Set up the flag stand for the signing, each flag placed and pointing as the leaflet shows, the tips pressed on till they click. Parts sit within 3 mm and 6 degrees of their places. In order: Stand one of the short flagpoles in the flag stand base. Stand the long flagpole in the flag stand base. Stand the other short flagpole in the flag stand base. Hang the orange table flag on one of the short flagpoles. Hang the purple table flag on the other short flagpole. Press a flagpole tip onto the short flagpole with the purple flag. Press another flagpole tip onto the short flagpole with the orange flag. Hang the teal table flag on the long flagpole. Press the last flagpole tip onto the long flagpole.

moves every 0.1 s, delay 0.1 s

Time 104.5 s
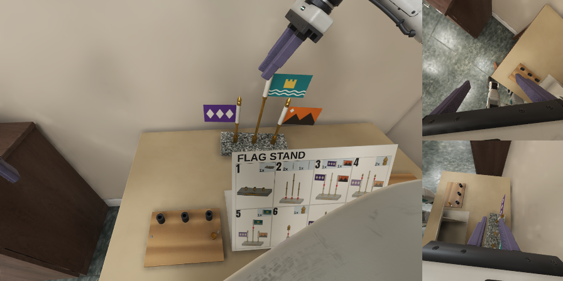C546 R535564371453588500500500600034e605531313 L413562275500600500566500575128e380506208 E472546

R466533476500497495500
R466534476499497495500
R466533477500497495500
R466533477500497495500
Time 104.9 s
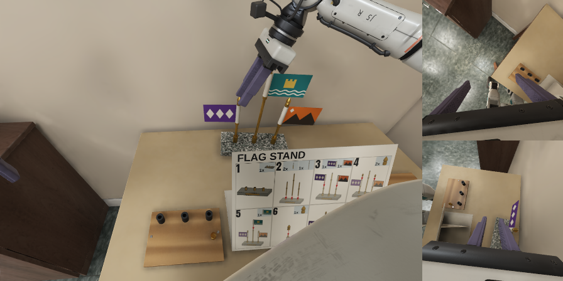C546 R520579361461592498496500600034e603534314 L413562275500600500566500575128e380506208 E472546

R466533476500497495500
R466533477500497495500e478503513
R466532477500498494500e476503514
R466532477501498494500e471505515
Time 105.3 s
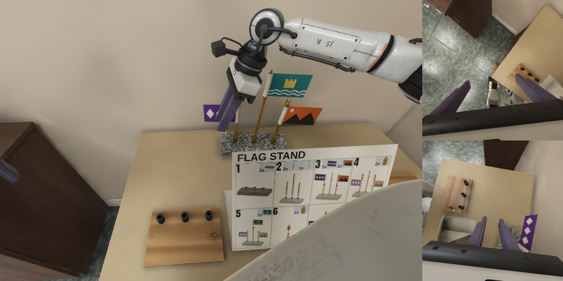C546 R505593351469595497491500600034e595536320 L413562275500600500566500575128e380506208 E472546

R466533476501497495500e469506514
R468533475501497495500
R472533472501497495500
R477533468501497495500
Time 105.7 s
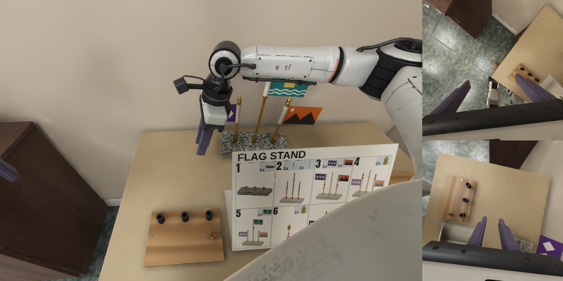C546 R490607340478597498487500599034e581538326 L413562275500600500566500575128e380506208 E472546

R486533464501498495500
R495532460501498495500
R504529457500497495500
R512526456500497494500
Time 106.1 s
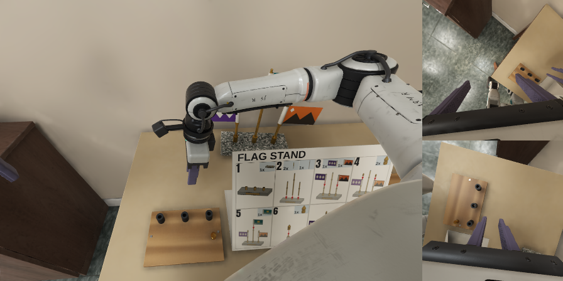C546 R485622323486599498484499599034e570543329 L413562275500600500566500575128e380506208 E472546

R519523456501497494500
R525520457501497495500
R526518459501498495500e498507499
R524517462501498495500
